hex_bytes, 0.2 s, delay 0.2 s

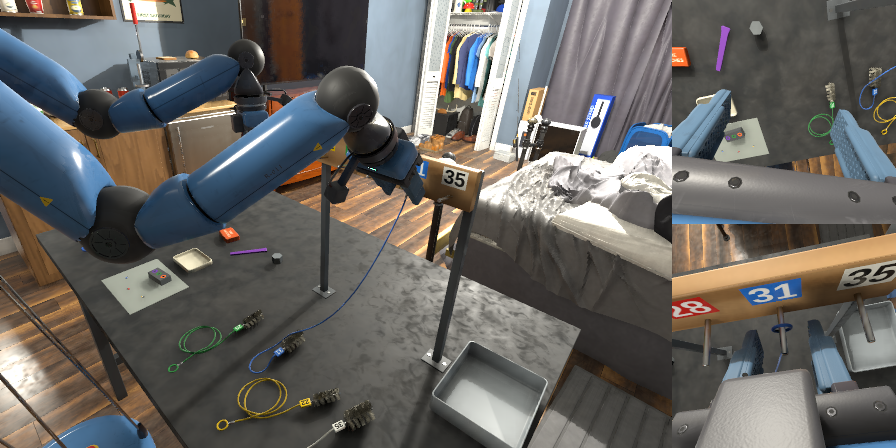R 120 237 572, 47 72 51, 74 0 -67, 45. L -175 286 830, 4 100 -2, 42 -3 -91, 94. Camera 617, 1 47 88, 100 -3 0

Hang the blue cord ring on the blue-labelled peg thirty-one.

6E77F86607EF7B37F502A800800800800800800000
